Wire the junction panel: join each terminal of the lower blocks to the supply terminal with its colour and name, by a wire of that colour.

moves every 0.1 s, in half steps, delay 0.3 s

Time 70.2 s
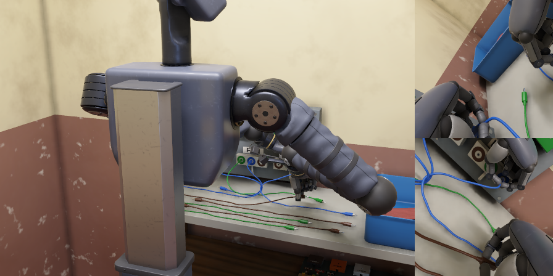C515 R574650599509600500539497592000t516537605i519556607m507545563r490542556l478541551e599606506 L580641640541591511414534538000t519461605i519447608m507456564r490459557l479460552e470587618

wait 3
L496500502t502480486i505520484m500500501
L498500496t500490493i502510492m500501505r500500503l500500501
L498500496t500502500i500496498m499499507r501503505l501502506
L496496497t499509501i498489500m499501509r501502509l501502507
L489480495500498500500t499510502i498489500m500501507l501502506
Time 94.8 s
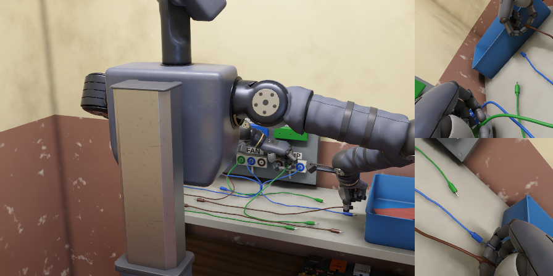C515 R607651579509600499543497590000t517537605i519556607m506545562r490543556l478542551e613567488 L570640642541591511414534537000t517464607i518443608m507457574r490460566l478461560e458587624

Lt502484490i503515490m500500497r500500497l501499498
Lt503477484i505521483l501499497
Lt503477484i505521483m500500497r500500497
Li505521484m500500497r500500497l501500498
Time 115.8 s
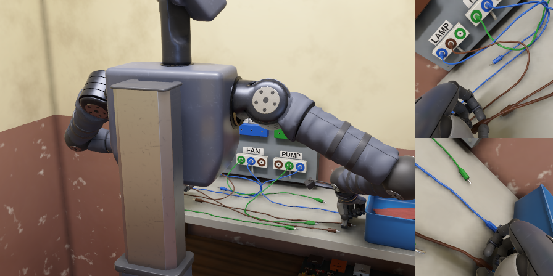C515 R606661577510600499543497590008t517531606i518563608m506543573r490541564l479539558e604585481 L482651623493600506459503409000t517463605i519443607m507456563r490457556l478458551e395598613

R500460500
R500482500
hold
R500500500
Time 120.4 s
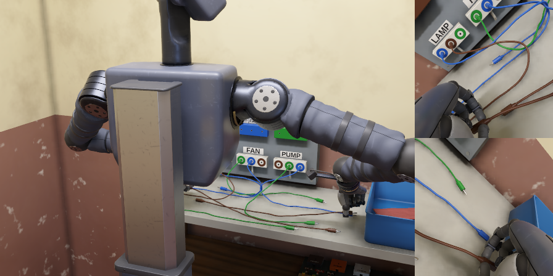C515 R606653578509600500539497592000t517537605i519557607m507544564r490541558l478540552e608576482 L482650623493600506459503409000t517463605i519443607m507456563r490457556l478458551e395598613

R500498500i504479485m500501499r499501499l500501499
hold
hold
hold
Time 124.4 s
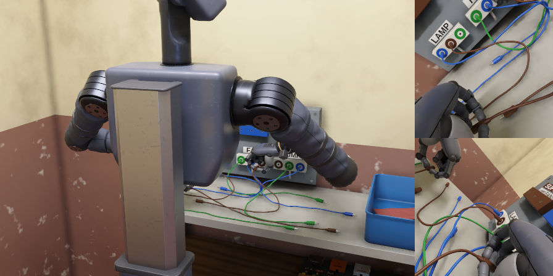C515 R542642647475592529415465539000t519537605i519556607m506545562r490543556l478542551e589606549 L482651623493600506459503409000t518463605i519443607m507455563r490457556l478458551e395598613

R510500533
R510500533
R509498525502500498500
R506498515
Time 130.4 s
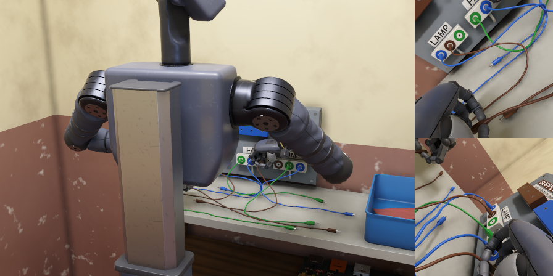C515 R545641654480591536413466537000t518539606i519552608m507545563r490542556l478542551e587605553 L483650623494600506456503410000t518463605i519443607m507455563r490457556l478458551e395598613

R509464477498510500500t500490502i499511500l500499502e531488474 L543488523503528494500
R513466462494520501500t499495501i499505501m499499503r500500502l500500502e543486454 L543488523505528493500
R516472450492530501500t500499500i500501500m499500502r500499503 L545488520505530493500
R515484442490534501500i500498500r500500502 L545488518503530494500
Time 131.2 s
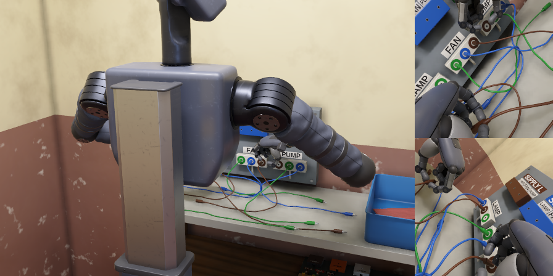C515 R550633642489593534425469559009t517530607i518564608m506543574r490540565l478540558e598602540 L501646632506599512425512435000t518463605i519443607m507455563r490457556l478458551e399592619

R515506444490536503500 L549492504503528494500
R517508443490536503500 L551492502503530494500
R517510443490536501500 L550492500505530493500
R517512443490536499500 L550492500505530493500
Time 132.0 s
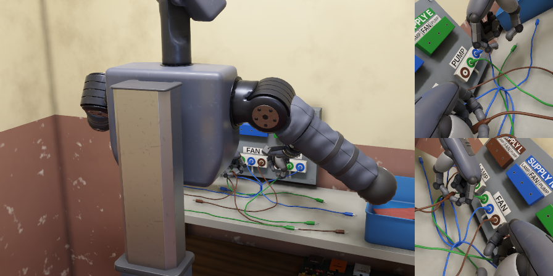C515 R557635616503597524468478592009t518530607i518564608m506543574r490540566l479539560e602603514 L524642635521597512406523475000t518463605i519443607m507455563r490457556l478458551e411586627

R517512445490534501500 L550492498503530494500
R517514445490534499500 L552492497503530494500e582412528
R517518447490536499500 L552494497503530494500
R516524454490534501500 L551494504503526494500
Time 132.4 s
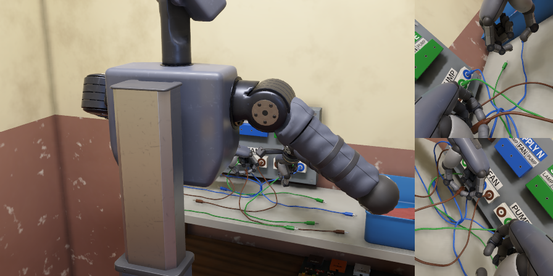C515 R561638604507598516494485599009t518530607i518564608m506543574r490540566l479539560e599605504 L535641634528596509404528497000t518463605i519443607m507455563r490457556l478458551e421578632

R517530462492530501500 L546494510505522493500
R508538451492528501500 L548502516503524496500
R493548430492528499500 L553514523501524496500e601492467
R483546417492524499500 L551514524502520498500e567528475
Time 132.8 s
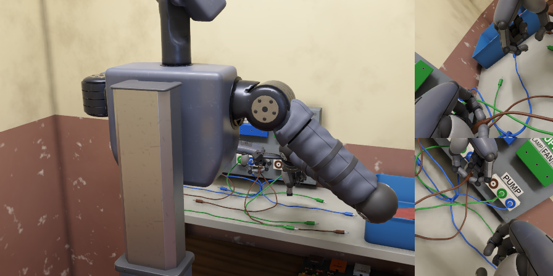C515 R564641594509599508517491598009t518530607i518564608m506543574r490540566l479539560e596607496 L545640634533594506407532516000t518463605i519443607m507455563r490457556l478458551e444555636

R477536418494516501500 L537516518502512498500e540536485
R480520442498508500500e492492467 L520510512502506498500t503479486e521526491
R491508473e487496477 L507504505e506512497
Re489500491 Le498504500
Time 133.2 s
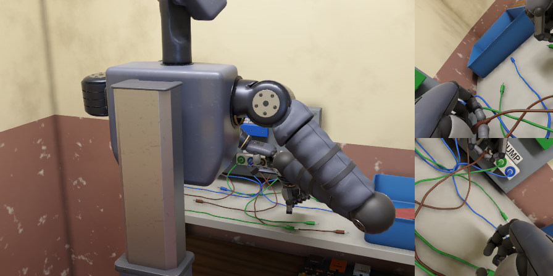C515 R563652577509600500538497593009t518530607i518564608m506543574r490540566l479539560e590607486 L558642639537593502412534533000t518463605i519444607m507455563r490457556l478458551e465550629

hold
hold
hold
L505498511
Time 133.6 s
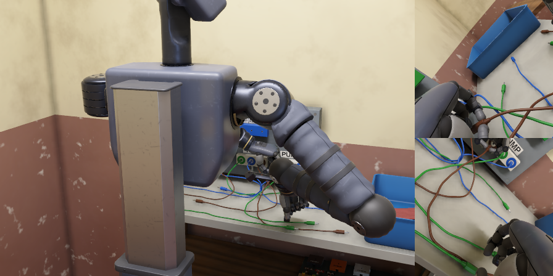C515 R561653572509600499540497592009t518530607i518564608m506543574r490540566l479539560e588606479 L559643640538593501413535535000t517463605i519443607m507455563r490457556l478458551e468553628

L511498525e505516495
L514498530500498500500e502526498
L512500529502498500500e504524498
L509500523e507516495
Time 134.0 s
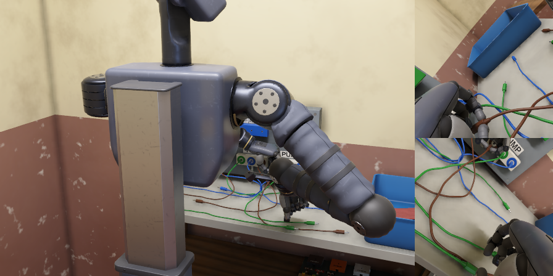C515 R561653572509600499539497592009t518530607i518564608m506543574r490540566l479539560e588606479 L560643641538593501413535535000t517463605i519443607m507455563r490457556l478458551e468554628

L506498515502498500500e500510498
L503500510504498499500
L501500508504498498500
L497494510506498497500
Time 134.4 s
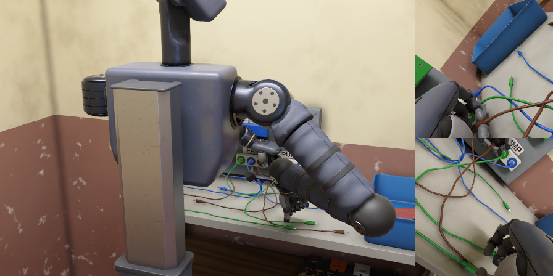C515 R561653572509600499539497592009t518530607i518564608m506543574r490540566l479539560e588606479 L563642647538593503413535534000t517463605i519443607m507455563r490457556l478458551e469558627

L498488512506496497500e477498511
L498486516508496497500
L499490520506496497500
L499492520
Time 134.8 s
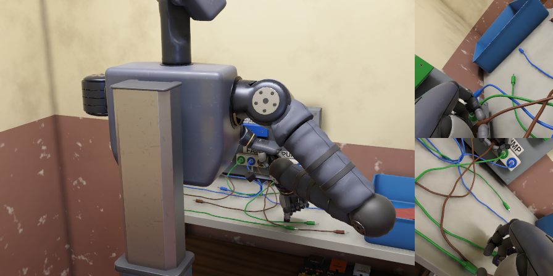C515 R561653572509600499539497592009t518530607i518564608m506543574r490540566l479539560e588606479 L563642647539592506413535534000t518463605i519443607m507455563r490457556l478458551e468559628

hold
hold
hold
hold
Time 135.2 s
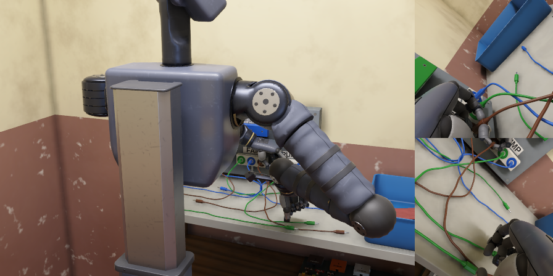C515 R561653572509600499539497592009t518530607i518564608m506543574r490540566l479539560e588606479 L563641649540591509413535534000t518463605i519443608m507455563r490457556l478458551e465560629

hold
R496502502 L498494512t503479487i505521485
R482512504 L499496504t501489495i502511494
R467524508 L500500498t500501500i500501500e488504504
R459534511500498500500 L499500496502500500500t500502500i500499500
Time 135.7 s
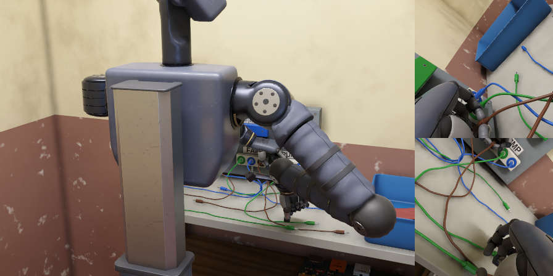C515 R561653572509600499539497592009t518530607i518564608m506543574r490540566l479539560e588606479 L563641649540591509413535534000t518463605i519443608m507455563r490457556l478458551e465560629

R461538509 L498500496t500503499i499497499
R484534504500498500500 L495498489502504500500t501503500i500497499
R512524498 L492498481504506499500
R528512496 L492498487t500501500i500498500m500501502r500501501l500501501
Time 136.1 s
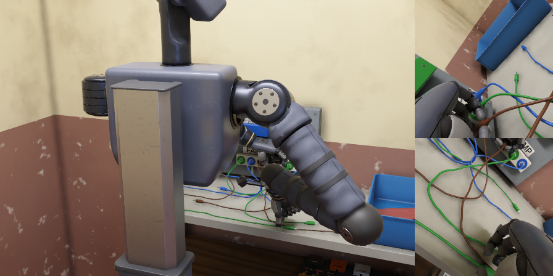C515 R554659574509600499539497592009t518530607i518564608m506543574r490540566l479539560e582612481 L563641648540591510413535534002t518465606i519442609m507455563r490457556l478458551e464560629

R532504496 Lt499500500m500501505r500501502l500500503
R531506494 Lm500500506r500502506l500501504
R525508493 Lt500500501m500500506r500501504l501502506
R515508492 L502500498m500500506r501503504
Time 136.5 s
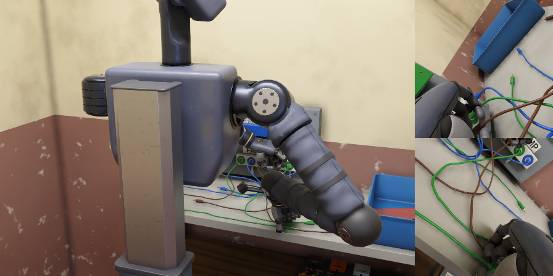C515 R556663574509600499538497593009t518530607i518563607m506543574r490540566l479539560e582612480 L561641646541591511414534537006t518468605i519439608m507455564r490458556l478458552e462559630

Ri499501502 Lm500501505r500502503l500501502
Lr500501503l500500502
Ri499502503
hold
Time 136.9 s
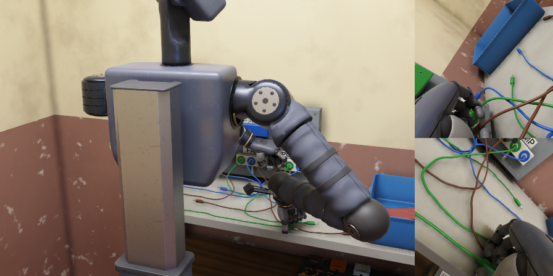C515 R560663573509600500538497593008t518530607i518563606m506543574r490540566l479539560e585608479 L561641646541591511414534537006t518468606i518438608m507456571r490460561l478460557e462559630

Rt500504500i500498502 Lt500496500i500504500r500499502l501501501
Rt500505499i500496501 Lt500495500i500505500
Rt500505500 Li500505500
Ri500501501 Li501505500
Li501505500
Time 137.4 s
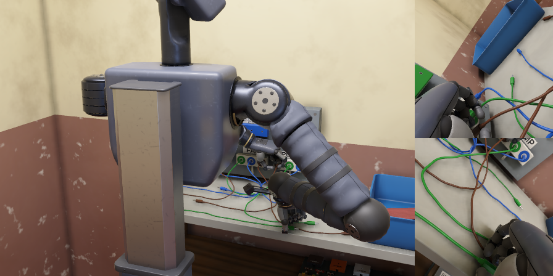C515 R560663573509600500538496593008t518531607i518563607m506543574r490540566l479539560e585608478 L561641646541591511414534537005t518467606i518439608m507456574r490461565l478460559e462559630

Rt500501500 Lt500499500i501505500
Rt500502500 Lt500498500i499500500
Ri499501501 Lt500497498i500504497
Rt500502500 Lt502487492i503514491m500500498r500500498l500500498
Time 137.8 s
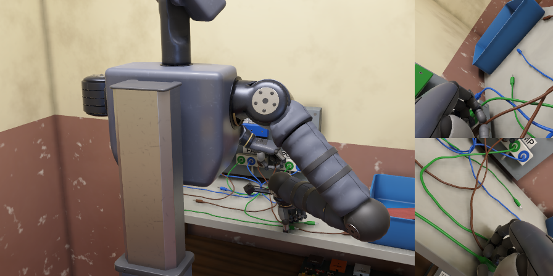C515 R560663573509600500538496593002t518535607i519562607m506543574r490540566l479539560e585608478 L561641646541591510414534537000t518463606i519445608m507456574r490460566l479461560e462559630

Lt503480485i505521484m500500497r500500497l501500497
Rt500499499 Lt503477483i505523482m500500497
Rt501506495i501493498m500500498r500500499l500500499 Lm500500497r500500497l501499497
R504506498t502514490i503485493m501500497r500500497l500500497 Li505521483m500500497r500500497
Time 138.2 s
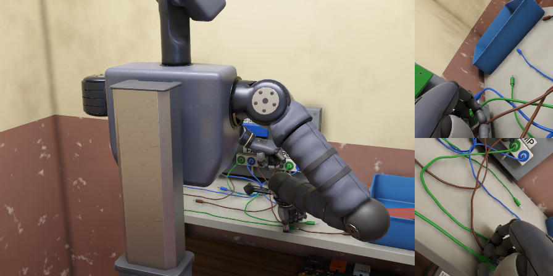C515 R560663573509600500538496593001t518537607i518562606m506543574r490540566l479539560e585608478 L561641646541591510414534537000t518463606i519446608m507456573r490460566l479461559e462559630

Rt503521485i504480488l501500497 Lt502481488i504518486m500500497l500500498
Rt503519487m500500497r500500497 Lt502485491i503515490m500500497r500500497l500500498
Rt503518488m500500497r500500497l501501497 Lt502487492i503513491m500500497l500500498
Ri503481489m500500497 Lt502484491i503516489m500500497r500499497l500499498
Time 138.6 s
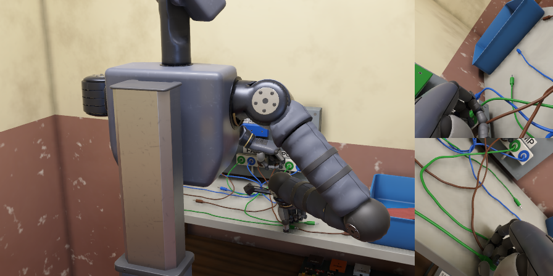C515 R561663573510600500538496592000t518539604i519561606m506543573r490540565l479539559e585608478 L561641645540591510414534537000t518461605i519448608m507456569r490460562l479460556e462559630

Rm500500497r500500497 Lt502482489i504518487m500500497l500499498e492504501
R502504498t503518488m500500497r500500497l500500498 L502498504t503480487i505519485r500499498l500499498
R504490498 L501498510t503478484i505521482m500499498r500499499
R504472501i504480489m500500497r500501497l500500498 L502498518t503477483i505522481l500499499
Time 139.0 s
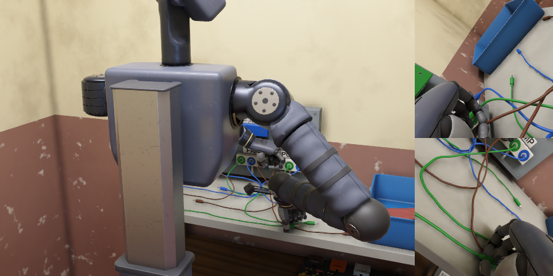C515 R560663573509600500538497592000t518541604i519560606m506543569r490540561l479540555e585608478 L561641645541591510414534537000t518461606i519448608m507456566r490460559l479460553e462559630

R508452519e521494522 L503498526r499499499e502510498
R512444535 L502496532r499499499e500510498
R514456534t503519487i504480487m500501498r500501499l500501499 L503496536502498500500e502508498
R512472529 L503496538e504506498
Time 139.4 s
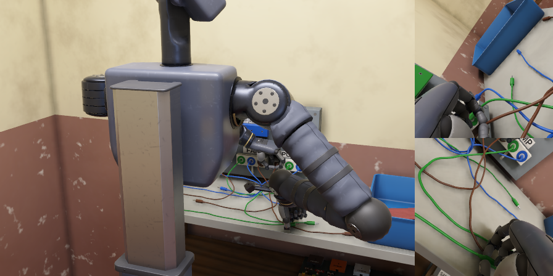C515 R561662572509600499538497592000t518541604i518560606m506543566r490540559l479540553e586608479 L561641645541591510414534537000t518462606i519448608m507456563r490459557l478459551e462560630

R506484517 L502496534e504506498
Rm500501499r499501499l500501499 Le500504498
L501498524
L500500516
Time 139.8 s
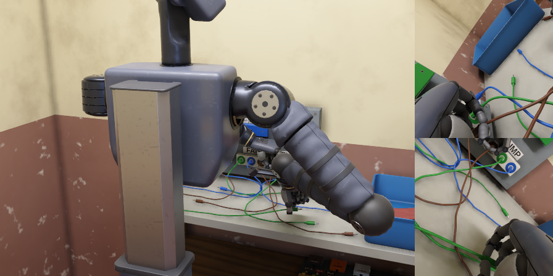C515 R563651578510600499538497592000t517540604i519560607m506544563r490541557l478541552e590608485 L562641647541591509414535538000t518461606i519448608m507455563r490458556l478458551e462562630

L500500514
L500498514
hold
hold
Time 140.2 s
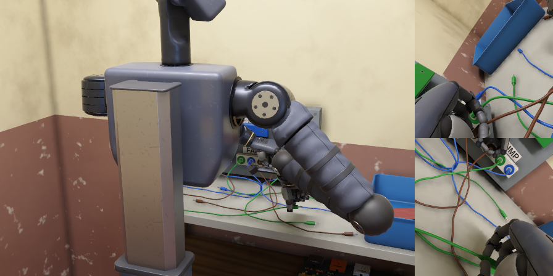C515 R564650579509600499538497592000t517540604i519560607m506545562r490542556l478542551e590608486 L562641647541591510414534538000t518461606i519448608m507455563r490458556l478458551e461563630

hold
hold
R501502504
hold
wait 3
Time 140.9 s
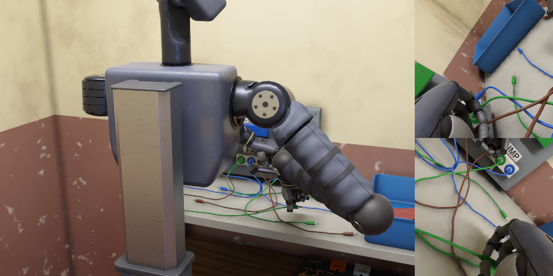C515 R564650579509600499538497592000t517540604i519560607m506545562r490542556l478542551e590609486 L562640647541591510414534538000t518461606i519448608m507455563r490458556l478458551e461563630

L499500504t503479486i504519484m500500501r500499500
L499500496t501490493i502508492m500501505r500500503l501502502
L499500496t500503499i499494498m499501509r500502508l500501504
L498496496t500508501i499488500m499501509l500502505
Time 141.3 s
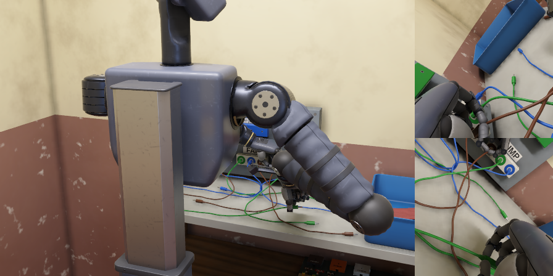C515 R564650579509600499538497592000t517540604i519560607m506545562r490542556l478542551e590609486 L562640647541591510414534538000t518461606i519448608m507455563r490458556l478458551e461563630

L489478493t500510502i499488500r500501504l500501504
L474462487502496502500i499492501r500500502l500500502
L453458478508486503500t500502500i499498500m500500502r500500502l501500502
L435462464515478506500
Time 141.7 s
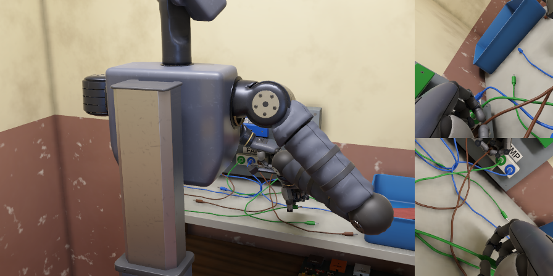C515 R564651580509600499538497592000t517540604i519560607m506545562r490542556l478542551e590609486 L562640646541591511414534537002t518466606i518440607m506457572r490460563l478460556e459562631

L424464455517474508500r500500502l501500502
L421466452519470508500i500501500r500500501
L426474459515468508500e444470503
L434480470509466509500l500500501e462472501
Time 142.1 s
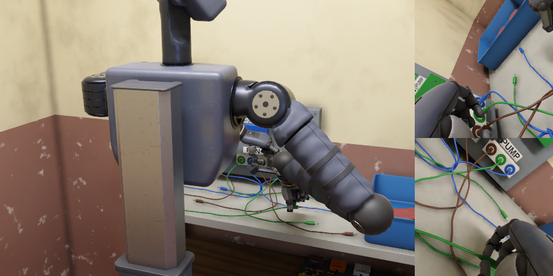C515 R564651580509600499538497592000t517540604i519560607m506545562r490542556l478542551e590609486 L552632642537591520410530531009t518470607i518436608m506457574r490460565l479461558e447552635

L448492488501464508500e474486501
L462504505493464505500e488504500
Re500504500 L470514516486466502500e490508501
L475512521484466502500
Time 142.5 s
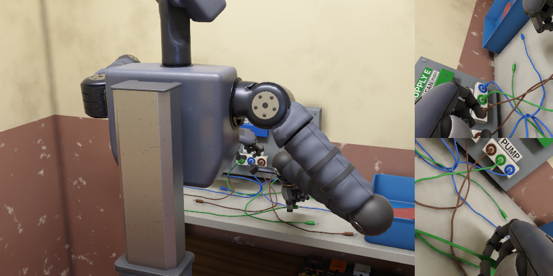C515 R564650579509600499538497592000t517540604i519560607m506545562r490542556l478542551e590609486 L534625634523589538403522508008t518470606i518436608m506457574r490460566l479460559e434547636

L476510521486466502500
L476514519486466502500
L476512521486466500500
L476512521486464500500
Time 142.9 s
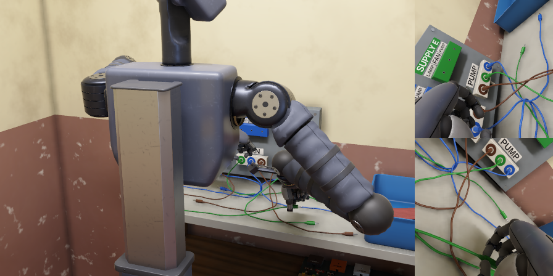C515 R564651580509600499538497592000t517540604i519560607m506545562r490542556l478542551e590609486 L528628638512593534404519480008t518470606i518436608m506457574r490460566l479461559e431547636

L475514521486464502500
L476512521486466502500e498502500
L476512521486466500500e498500500
L475510521486466502500
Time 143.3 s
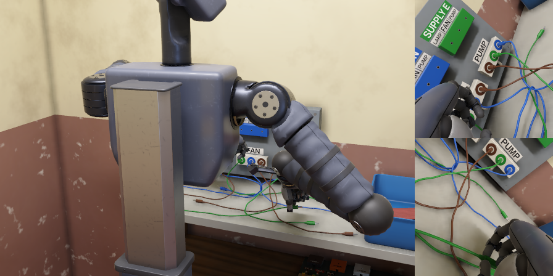C515 R564651579509600499538497592000t517540604i519560607m506545562r490542556l478542551e590609486 L523631641505596527411516457008t518470606i518436608m506457574r490460566l479461560e429551636

L475512521486466502500
L476512519488468502500
L482510516490474501500
L487506512494480501500
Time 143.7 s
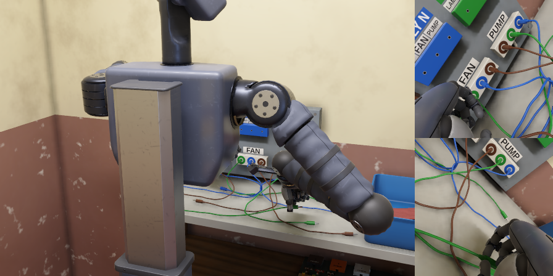C515 R564651579509600499538497592000t517540604i519560607m506545562r490542556l478542551e590608486 L516633646498599515427509432008t518470606i518436608m506457574r490460566l479461560e428552636

L493502505496490501500
hold
hold
L500500500
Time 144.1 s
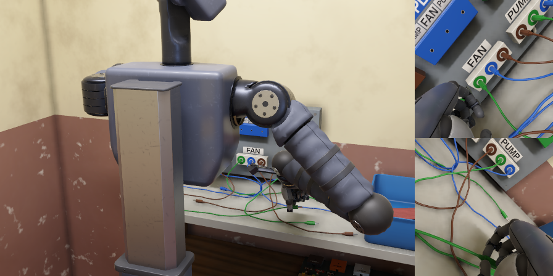C515 R564651579509600499538497592000t517540604i519560607m506545562r490542556l478542551e590608486 L513636649495600508441503420008t518470606i518436608m506457574r490460566l479461560e427554636

L500502502
L506512513
L509526523
L509542521e518522500
L506552515e520526499
L501556506
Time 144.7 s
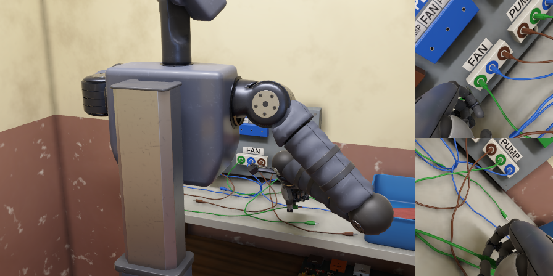C515 R564651579509600499538497592000t517540604i519560607m506545562r490542556l478542551e590608486 L513636650495600508441503420008t518470606i518436608m506457574r490460566l479461560e428554636

L500554502
L498556500
L498556498
L497548490
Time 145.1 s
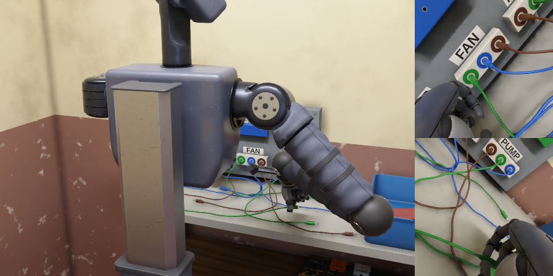C515 R564651580509600499538497592000t517540604i519560607m506545562r490542556l478542551e590610487 L514647654495600507440503420008t518470606i518436608m506457574r490460566l479461560e431560636

L494540483e503526494
L494534485e507516495
L497528492e507518495
L500518498
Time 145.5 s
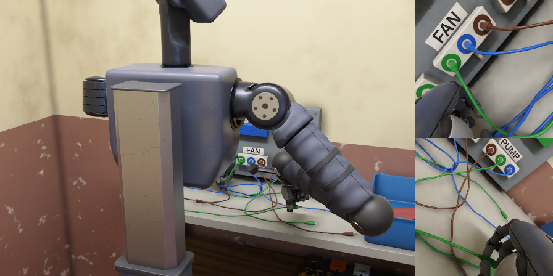C515 R564651580509600499538497592000t517540604i519560607m506545562r490542556l478542551e590609487 L514658653495600507441503420008t517470606i518436608m506457574r490460566l479461560e432569635

hold
hold
Lt502502502l501501500
hold
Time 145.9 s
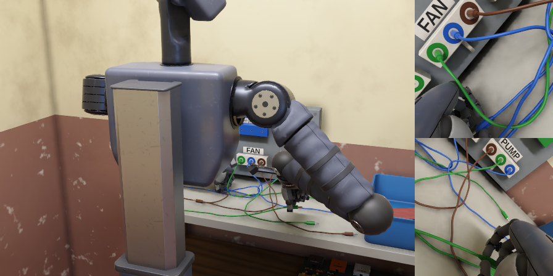C515 R564651579509600499538497592000t517540604i519560607m506545562r490542556l478542551e590609486 L513663652495600508441503420007t516468605i518436608m506457574r490460566l479460560e433572634

Lt503503502
hold
hold
Li500500501
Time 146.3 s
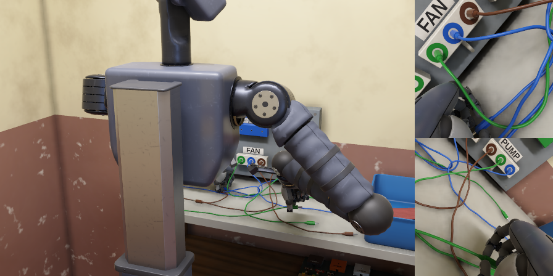C515 R564651579509600499538497592000t517540604i519560607m506545562r490542556l478542551e590609486 L513664652495600508440503420007t516469606i518436607m506457574r490460566l479461560e433572634

Lt504503502
hold
hold
hold
